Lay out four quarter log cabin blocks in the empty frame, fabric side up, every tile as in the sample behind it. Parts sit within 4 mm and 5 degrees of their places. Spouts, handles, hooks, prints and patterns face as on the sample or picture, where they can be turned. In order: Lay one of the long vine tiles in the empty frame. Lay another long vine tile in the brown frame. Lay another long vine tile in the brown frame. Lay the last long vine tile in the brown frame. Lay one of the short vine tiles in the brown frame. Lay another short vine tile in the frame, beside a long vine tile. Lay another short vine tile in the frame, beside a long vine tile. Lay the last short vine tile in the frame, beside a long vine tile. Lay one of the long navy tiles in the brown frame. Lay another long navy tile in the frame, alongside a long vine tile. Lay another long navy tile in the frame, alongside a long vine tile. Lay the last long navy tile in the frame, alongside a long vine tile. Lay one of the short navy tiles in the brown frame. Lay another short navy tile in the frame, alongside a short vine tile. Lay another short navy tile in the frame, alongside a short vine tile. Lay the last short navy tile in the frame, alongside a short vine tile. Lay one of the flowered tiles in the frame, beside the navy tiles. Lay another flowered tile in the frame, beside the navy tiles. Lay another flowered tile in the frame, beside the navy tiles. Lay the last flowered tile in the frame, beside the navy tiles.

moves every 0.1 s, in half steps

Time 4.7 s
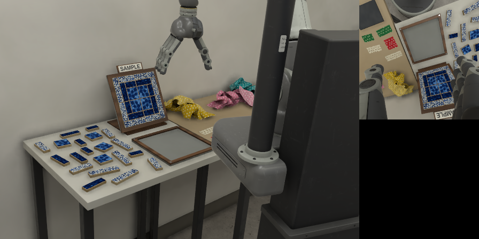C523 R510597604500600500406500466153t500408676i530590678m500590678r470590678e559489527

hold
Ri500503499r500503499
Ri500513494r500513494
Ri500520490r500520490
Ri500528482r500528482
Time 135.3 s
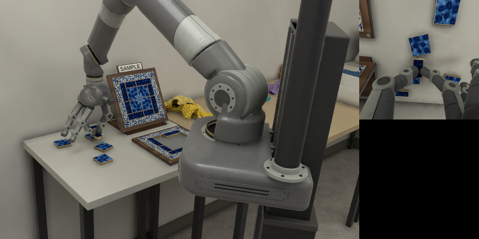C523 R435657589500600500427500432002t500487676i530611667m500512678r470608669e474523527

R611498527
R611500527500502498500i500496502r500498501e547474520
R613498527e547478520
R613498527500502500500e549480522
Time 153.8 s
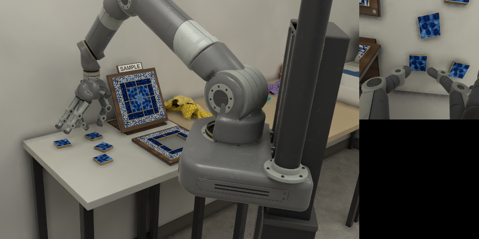C523 R427656600500600500429500430036t500469676i530625657m500529678r470623658e474531533

R498516500500498500500
R498530500
R498534500
R500526500
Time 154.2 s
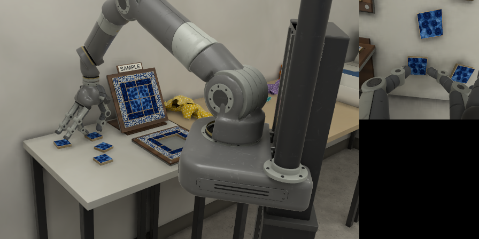C523 R427662599500600500429500429036t500469676i530625657m500529678r470623658e473534535

R502518500
R500512500
R500506500
hold
hold
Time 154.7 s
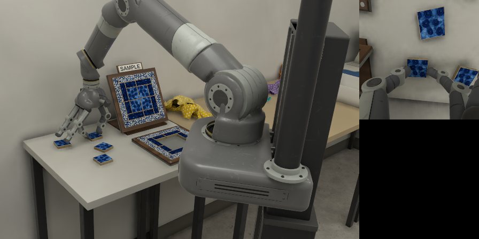C523 R427664600500600500429500429036t500470676i530625657m500529678r470623658e473536535

Rt500505500m500494500
hold
Rt500505500m500494500
Rt500505500m500494500
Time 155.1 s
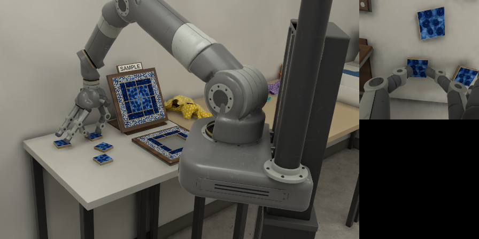C523 R427664600500600500429500429026t500474676i530625657m500523678r470623658e473536535

Rt500502500m500494500
Rt500500499m500494500
Rt500504499i500498502m500495498r500501499
Rt500505498i500494505m500494497r500497502
R502496502i500493506m500494497r500495504
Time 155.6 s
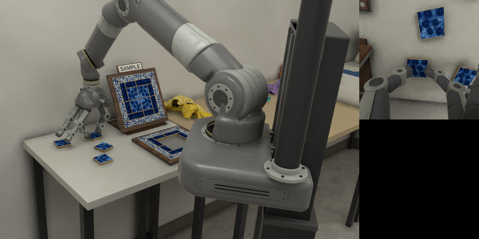C523 R427664600500600500429500429026t500473676i530622660m500522679r470620661e473536535

R500482500i500493506r500495504
R508472496i500492506r500498502
R523470487
R553474480
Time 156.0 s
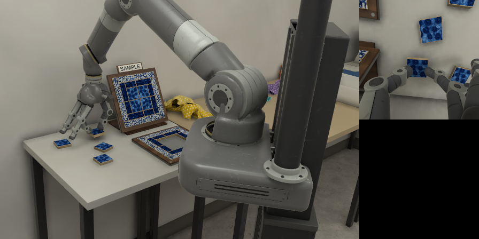C523 R431659598500600500430500429026t500473676i530613666m500522679r470615665e475531534

R589484470500502500500i500496503r500499500
R613490465500504500500i500495503r500499500
R621496467500504500500r500498501
R625500472500504498500i500498501r500495503e552450496
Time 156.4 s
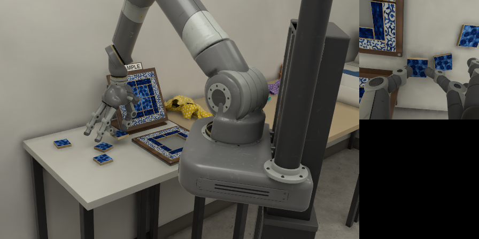C523 R456657591499600501428500431026t500473676i530608670m500522679r470613666e486516531

R627500478498504498500i500498501r500493504e552458498
R627500480498504498500
R629500482498506498500
R623500485
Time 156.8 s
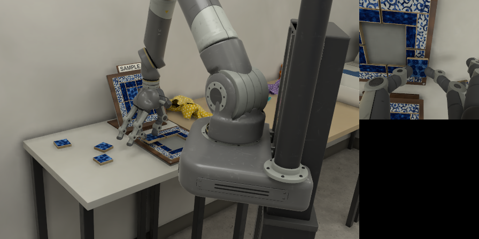C523 R485657586500600500425500434026t500473676i530607670m500522679r470607670e499508532

R617500485500504500500
R596500488500504500500
R564502493
R532502497498502498500
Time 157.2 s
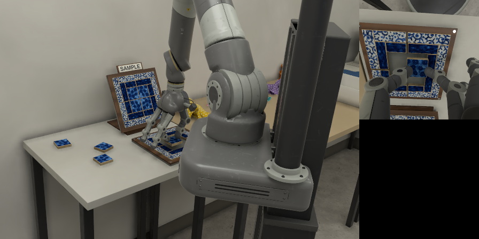C523 R503657584499600500424500435026t500473676i530607670m500522679r470607670e511504533

R510500500
R502500500
hold
hold
R500508500
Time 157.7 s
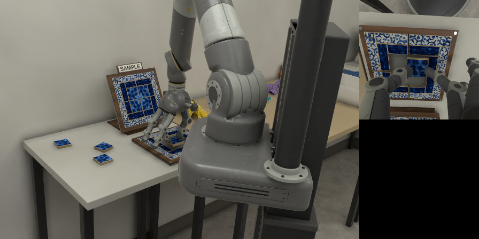C523 R504657584500600500424500435026t500473676i530607670m500522679r470607670e512504534

R500516500
R500522500
R500522498
R500512494
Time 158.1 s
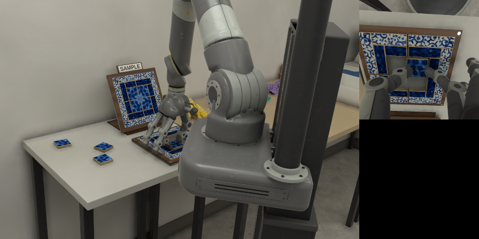C523 R504662584500600500424500436026t500473676i530607670m500522679r470607670e511506537

R500504490
hold
hold
hold
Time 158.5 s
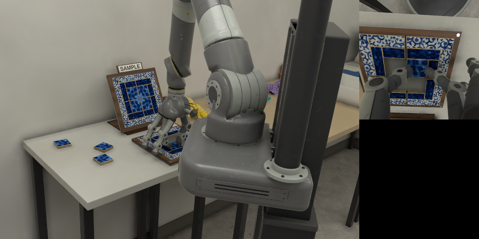C523 R504662583500600500424500435026t500473676i530607670m500522679r470607670e511506536

Rt500504499i500501499m500494498r500501500
Rt500501500i500508495m500499499r500508495
Rt500497500i500514490m500505500r500513491
Rt500496500i500517488m500506500r500515489
Rm500507500r500511491
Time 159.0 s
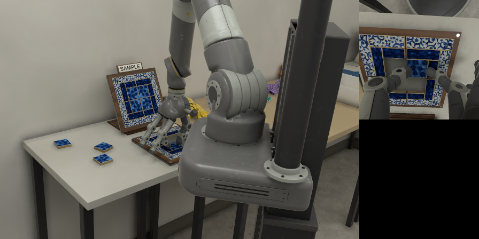C523 R504662583500600500424500435030t500472676i530618662m500525678r470618662e511506536

Rm500504500r500507495
hold
hold
R498492500
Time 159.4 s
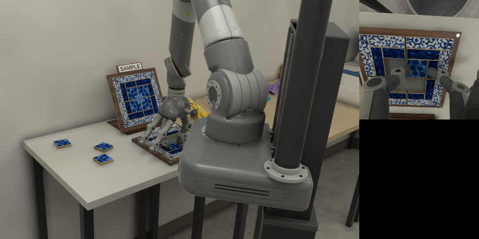C523 R504662583500600500424500436036t500469676i530624657m500529678r470625657e511506536

R498480500
R492472498
R476472499e483486475
R446478500
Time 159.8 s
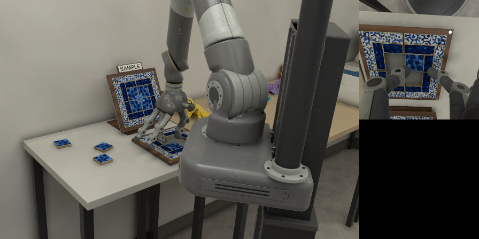C523 R500656583500600500424500436036t500469676i530625657m500529678r470625657e510503532

R412484500500502500500
R390490499500504500500
R380498497500504500500
R378500497500504500500
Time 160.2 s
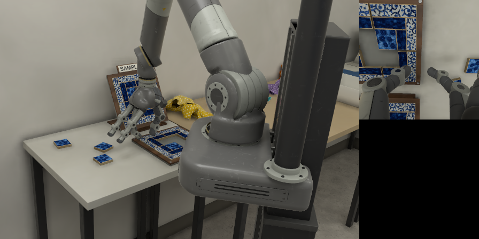C523 R475655582500600500422500438036t500469676i530625657m500529678r470625657e498506528

R378500499
R380500499500502500500
R380500497500504500500e437534483
R380500497502504502500e437536481
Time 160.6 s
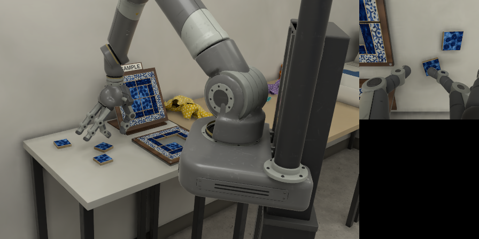C523 R448655582501600499420500440036t500469676i530625657m500529678r470625657e484513525

R378500497502504502500
R380500499
R380500499500502502500
R382508497500504502500
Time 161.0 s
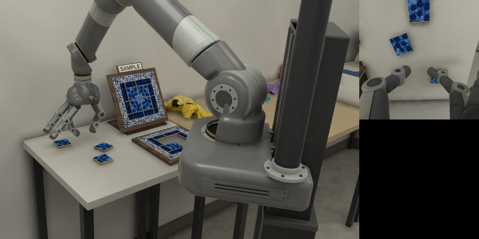C523 R420655582500600500418500442036t500469676i530625657m500529678r470625657e471523522

R388520499
R410530500500502502500
R440536499500502502500
R470532501
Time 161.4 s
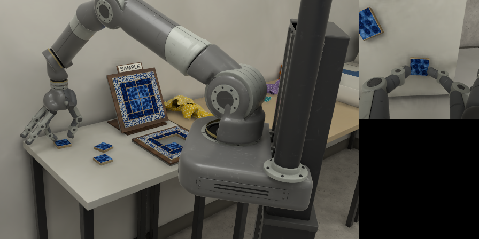C523 R404661581501600499417500444036t500469676i530625657m500529678r470625657e462538523

R490526500
R500516500
hold
hold
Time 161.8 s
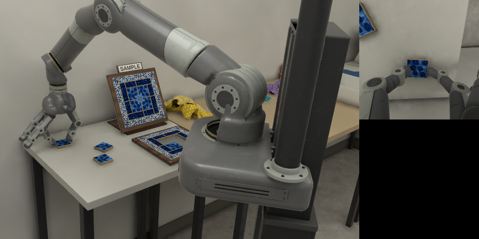C523 R402664581500600500417500444036t500470676i530625657m500529678r470625657e461541523

hold
Rt500504500m500495500
Rt500505500
Rt500505500m500494500
Rt500505500m500494500
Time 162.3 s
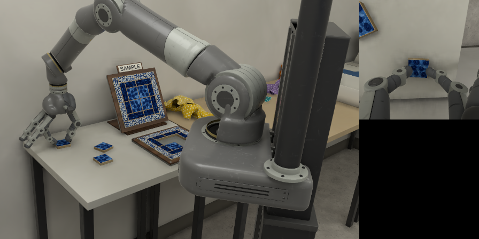C523 R402664581500600500417500444028t500473676i530625657m500525678r470625657e461541523

Rt500505500m500494500
Rt500505500m500494500
Rt500503499i500499501m500495498r500498501
Rt500504498i500495505m500493497r500493506
R500500500i500493506r500493506
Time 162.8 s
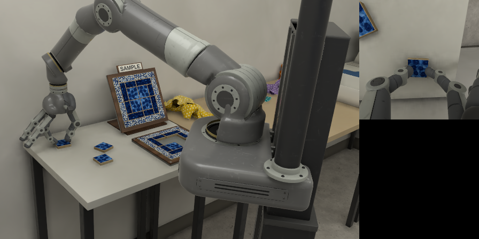C523 R402664581500600500417500444026t500475676i530624658m500523679r470622659e461540523

R500490500i500493506r500493506
R502476502500502500500i500495504r500492506
R516470503500508500500r500492506
R534472504500514500500
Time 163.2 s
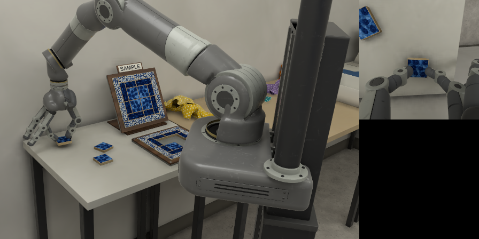C523 R404660581500600500416500446026t500474676i530614666m500523679r470613666e462537523

R566480505500528500500i500500499r500495503e521452487
R596486504500540500500e527444485
R612492501500546498500
R616496501500546498500r500498501
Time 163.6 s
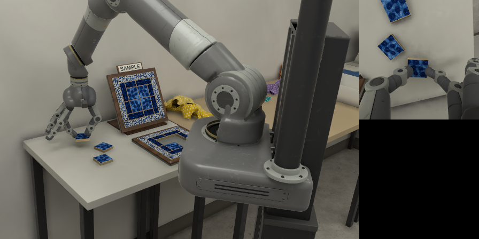C523 R423657582500600500404500471026t500474676i530609669m500523679r470608669e468525520

R616500499500546500500
R616500497498546500500
R616498497498546498500
R616500499500546498500
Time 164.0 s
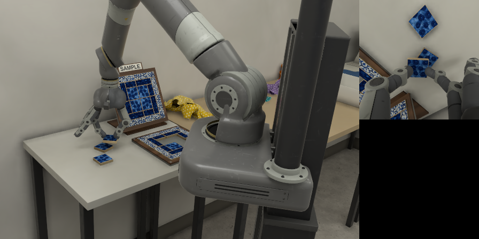C523 R449657582499600500400499507026t500474676i530609670m500523679r470607670e477515520

R614500501500546498500e528474503
R616500507498548498500e526480509
R613500517498550498500
R609500527500552498500
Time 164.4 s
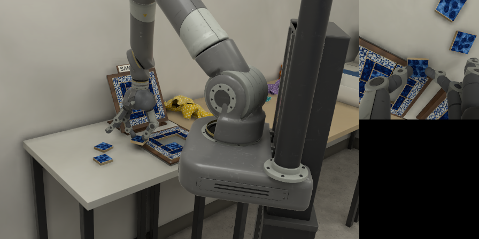C523 R472657583500600500408500539026t500474676i530609670m500523679r470607670e484511523

R600500540500554498500
R586500548500552498500
R560502541500538500500
R533502529500522500500
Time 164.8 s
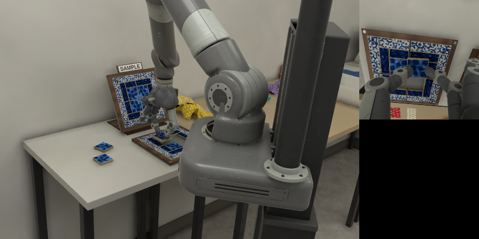C523 R493657592500600500430500572026t500474676i530609670m500523679r470607670e489512530

R515500513
hold
R498500500502500500500
hold
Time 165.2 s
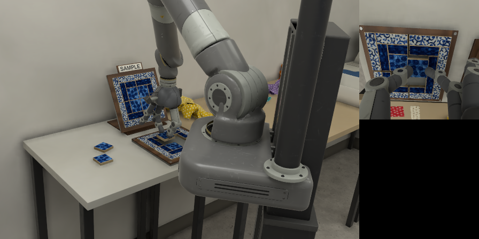C523 R496657595500600500435500576026t500474676i530609670m500523679r470607670e489513531

R500500498
hold
R500504498
R500510498
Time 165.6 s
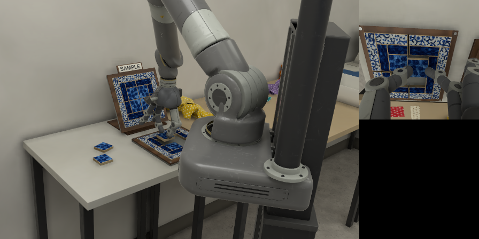C523 R496658595500600500435500576026t500474676i530609670m500523679r470607670e489513531

R500516500
R500518500
R500516500
R500512500
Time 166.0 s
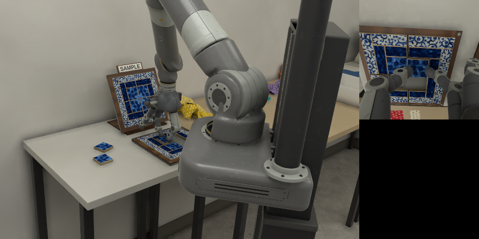C523 R496661594500600500435500576026t500474676i530609670m500523679r470607670e489515533

R496506500
R492500500
hold
R498500498
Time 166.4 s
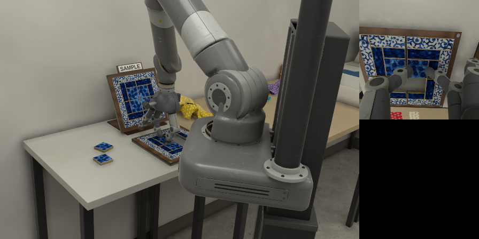C523 R495662594500600500435500576026t500474676i530609670m500523679r470607670e488516533

hold
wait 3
Rt500504499i500503498m500494498r500501499
Rt500500499i500513490m500499499r500508495
Rt500496500i500511492m500504500r500515489
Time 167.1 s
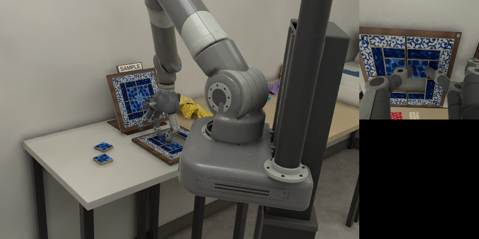C523 R495662594500600500435500576026t500474676i530610669m500523678r470608669e488516533

Rt500495500i500509493m500505500r500516488
Rt500495500i500505496m500506500
Ri500505496m500503500
hold
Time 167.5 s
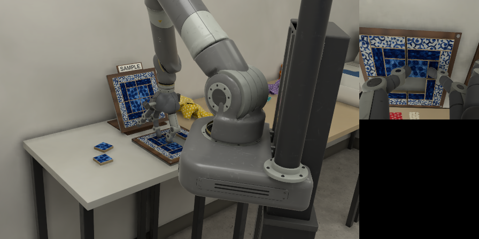C523 R495662594500600500435500576036t500470676i530619662m500528678r470624658e488516533

Ri500505496
R500492500i500504496
R500480500
R492472494
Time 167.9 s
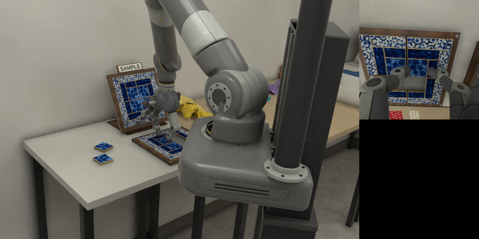C523 R495660594500600500435500576037t500469676i530623658m500529678r470624657e488514532

R479472485
R455478468
R426484445498498500500e463488444
R407490430e455490434
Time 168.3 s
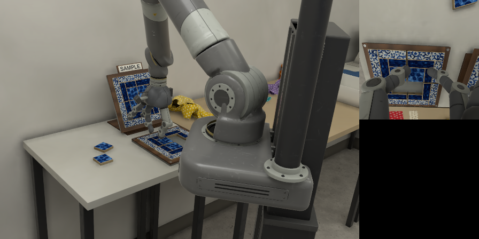C523 R484655587499600500435500576037t500469676i530624657m500529678r470624657e484511523

R399496424500498498500e457492434
R397500424e461496436
R399502424500498500500e463500436
R401508426e463508442
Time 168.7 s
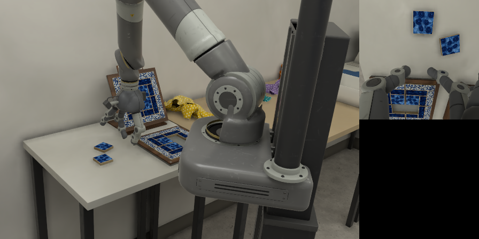C523 R464655572500600500434500575037t500469676i530624657m500529678r470624657e475510508

R405520430500498500500e460518452
R423532443e463524468
R450536462498498502500e471524485
R475530481e482520499
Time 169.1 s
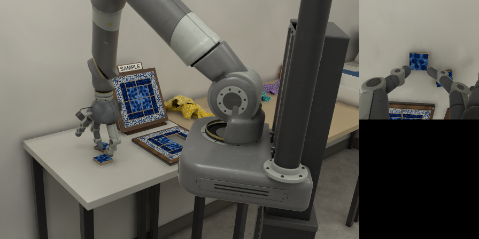C523 R445661557501600500433500574037t500469676i530624657m500529678r470624657e467515499

R492524494e490514506
R498516500e496508508
Re500502506
hold
